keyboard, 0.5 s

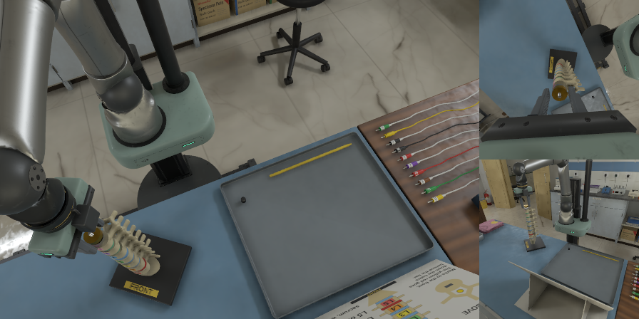R -295 565 171, -1 100 0, 7 0 100, 37. Base. Camera 904, -6 87 48, 100 7 0

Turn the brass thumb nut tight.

> q64
